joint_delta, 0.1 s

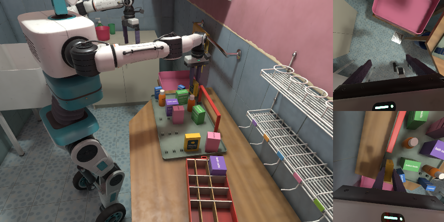R joints 91 18 -104 43 -80 81 134, 631 -220 108, 0 0 -100, -94 34 0, 25. L joints 96 44 -85 85 -87 99 -138, 521 257 226, 0 0 -100, 0 -100 0, 128. Torso joints 388. Base. Camera -160 -888 687, 52 60 -61, 76 -65 2

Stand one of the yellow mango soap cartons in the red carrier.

R546518510531509545511495 L500500500501500500500500 B500500500
